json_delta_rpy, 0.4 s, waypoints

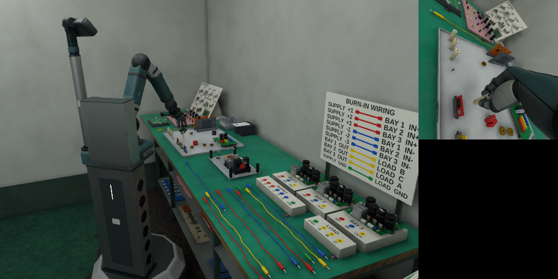R 519 -112 890, -1 -9 -100, 99 -13 0, 6, tips 15 34 125, 21 56 126, 5 54 125. Base. Camera -1328 -917 1527, 90 30 -33, 31 -95 -3

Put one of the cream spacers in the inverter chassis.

{"arm": {"position": {"x": -54.6, "y": -92.8, "z": 7.6}, "rotation": {"roll": -0.1, "pitch": 0.1, "yaw": -12.4}, "grip": 0.00, "thumb": {"thumb_x": 0.0, "thumb_y": 6.9, "thumb_z": -2.0}, "index": {"index_x": -0.4, "index_y": -4.3, "index_z": -1.3}, "middle": {"middle_x": 0.1, "middle_y": -1.3, "middle_z": -0.7}}}
